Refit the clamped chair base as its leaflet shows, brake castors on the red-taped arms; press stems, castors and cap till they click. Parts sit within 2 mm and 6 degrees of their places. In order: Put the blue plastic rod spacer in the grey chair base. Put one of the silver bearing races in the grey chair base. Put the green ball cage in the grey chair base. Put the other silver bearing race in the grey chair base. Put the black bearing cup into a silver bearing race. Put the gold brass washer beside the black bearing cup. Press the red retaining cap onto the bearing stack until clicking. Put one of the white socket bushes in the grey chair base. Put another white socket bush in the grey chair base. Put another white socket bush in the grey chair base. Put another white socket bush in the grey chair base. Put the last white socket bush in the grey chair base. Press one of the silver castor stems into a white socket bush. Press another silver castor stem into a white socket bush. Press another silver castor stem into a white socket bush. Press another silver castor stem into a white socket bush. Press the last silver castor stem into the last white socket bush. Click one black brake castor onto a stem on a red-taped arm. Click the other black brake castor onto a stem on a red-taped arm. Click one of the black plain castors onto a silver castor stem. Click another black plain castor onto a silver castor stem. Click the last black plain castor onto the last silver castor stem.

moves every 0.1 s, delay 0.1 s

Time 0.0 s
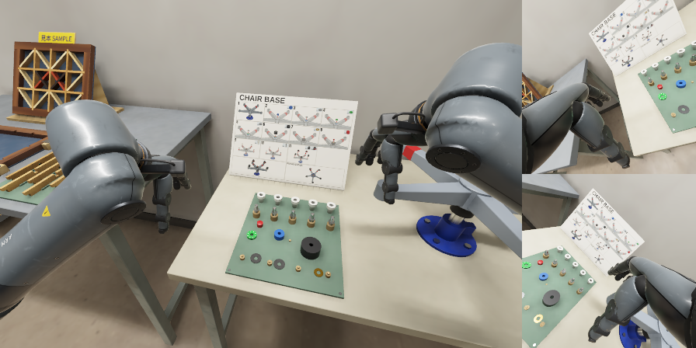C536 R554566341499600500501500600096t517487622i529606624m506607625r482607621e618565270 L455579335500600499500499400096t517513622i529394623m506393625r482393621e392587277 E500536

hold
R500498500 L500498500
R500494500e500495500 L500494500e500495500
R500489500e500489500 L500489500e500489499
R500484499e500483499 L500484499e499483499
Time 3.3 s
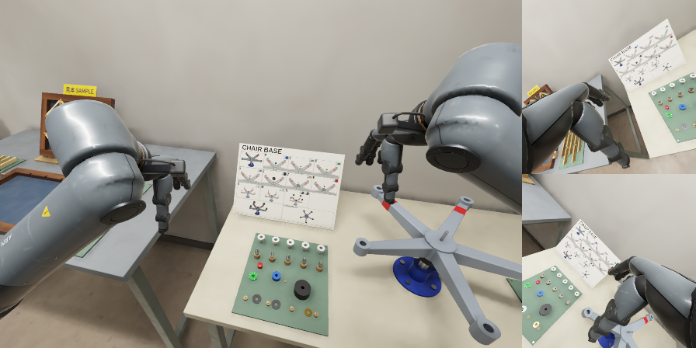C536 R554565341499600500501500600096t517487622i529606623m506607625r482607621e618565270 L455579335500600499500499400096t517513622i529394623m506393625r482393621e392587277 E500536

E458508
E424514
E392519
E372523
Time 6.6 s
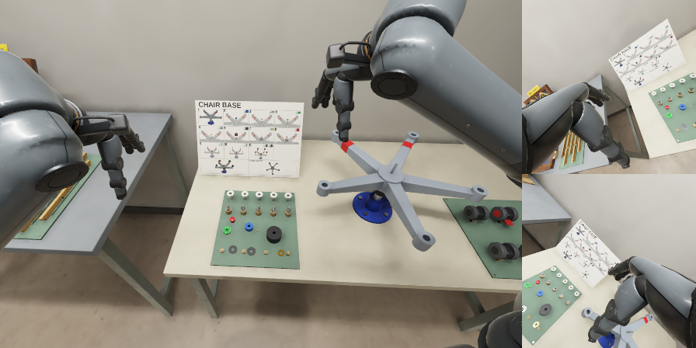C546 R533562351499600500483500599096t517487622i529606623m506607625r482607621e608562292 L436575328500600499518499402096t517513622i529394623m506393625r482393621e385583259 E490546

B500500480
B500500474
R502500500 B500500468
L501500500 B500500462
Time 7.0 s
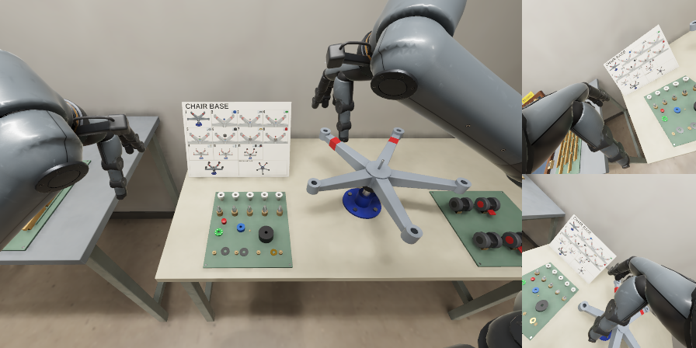C546 R534562351499600500483500599096t517487622i529606623m506607625r482607621e608561292 L436575328500600499518499402096t517513622i529394623m506393625r482393621e385583259 E490546

B500500456
B500500451
R501500499 B500500446
L501500500 B500500441
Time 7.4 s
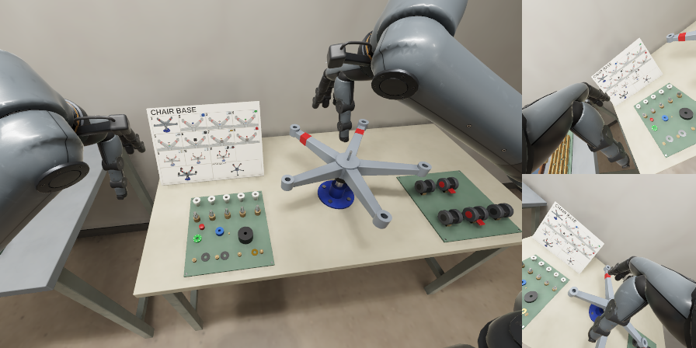C546 R534562351499600500483500599096t517487622i529606623m506607625r482607621e609562292 L437575328500600499518499402096t517513622i529394623m506393625r482393621e386583259 E490546

B500500437
L501499500 B500500433
B500500429
B500500424
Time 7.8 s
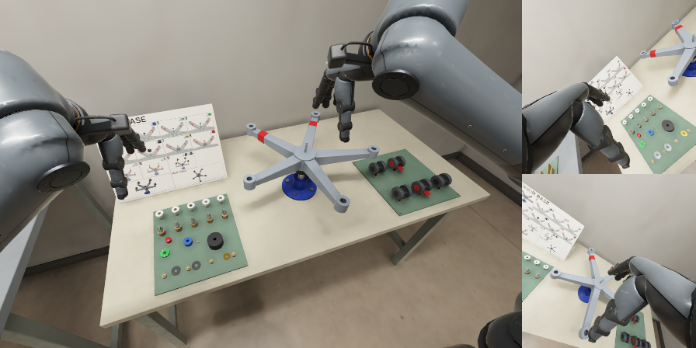C546 R534562351499600500483500599096t517487622i529606623m506607625r482607621e609562292 L437575328500600499518499402096t517513622i529394623m506393625r482393621e386583259 E490546

R501500500 B500500421
L501500500 B500500419
B500500417
B500500416
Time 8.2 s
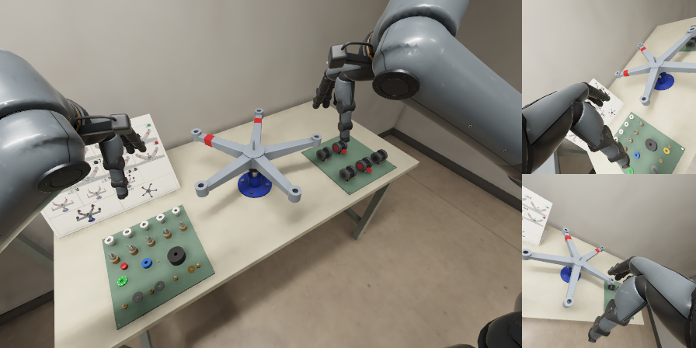C546 R534562351499600500483500599096t517487622i529606623m506607625r482607621e609562291 L437575328500600499518499402096t517513622i529394623m506393625r482393621e386583259 E490546

B500500415
B500500415
B500500414
B500500415
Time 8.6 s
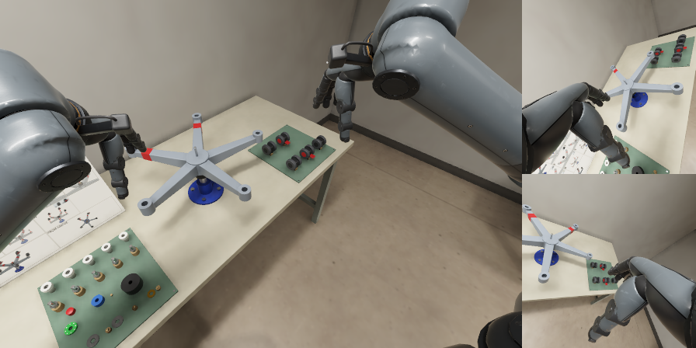C546 R534562351499600500483500599096t517487622i529606623m506607625r482607621e609562291 L437575328500600499518499402096t517513622i529394623m506393625r482393621e386583259 E490546

B500500416
B500500418
B500500420
B500500422
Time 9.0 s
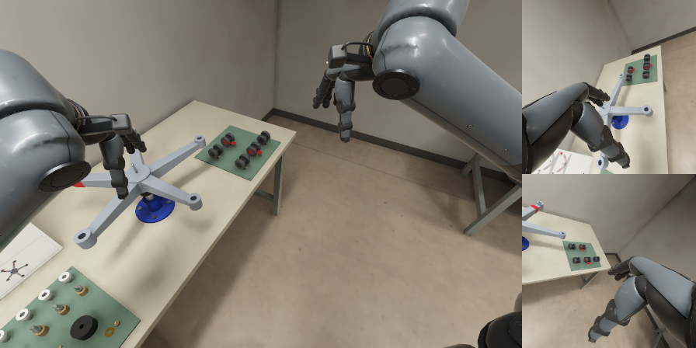C546 R534562351499600500483500599096t517487622i529606623m506607625r482607621e609562291 L437575328500600499518499402096t517513622i529394623m506393625r482393621e386583259 E490546

B500500426
B500500429
B500500433
B500500438
